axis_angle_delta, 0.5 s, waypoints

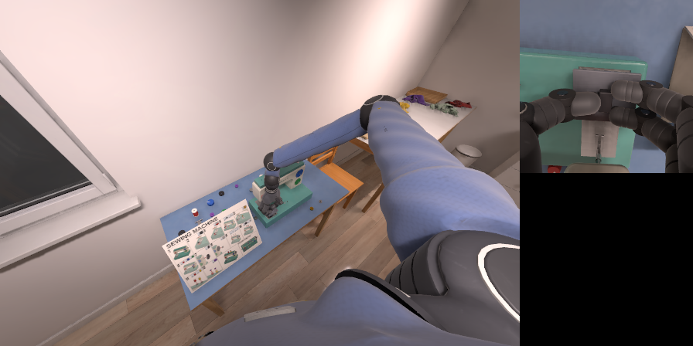R 649 -288 857, -4 0 -100, -28 96 1, 9, tips 0 -17 158, 15 14 160, -15 14 160. Base. Head -20 45. Camera 135 -35 1744, 66 -24 -71, -34 -94 0

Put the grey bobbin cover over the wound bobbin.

position: 0.5 -0.1 -1.9; rotation: 0.46 -0.89 0.07 0.9; gripper: 0.0; thumb: 0.0 0.4 -0.2; index: 0.0 -0.4 -0.1; middle: 0.0 -0.4 -0.1
base: 0.0 0.0 0.0
